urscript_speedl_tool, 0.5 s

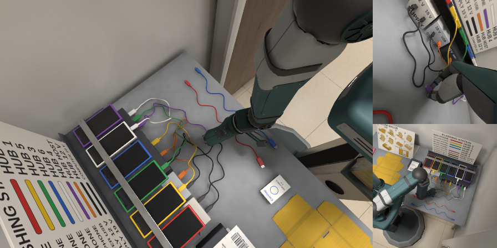R 56 704 178, -13 96 26, -91 -1 -42, 1, tips 14 34 125, 17 57 125, 7 44 66. Base. Camera 719, -5 95 31, 100 5 0

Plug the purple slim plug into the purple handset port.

speedl(in_tool([-0.011, 0.014, 0.003, 0.09, 0.57, 0.82]), a=5)
rq_move(254)
set_thumb([0.000, 0.000, 0.000])
set_index([0.000, 0.000, 0.000])
set_middle([0.000, 0.000, 0.000])
set_base([0.000, 0.000, 0.000])
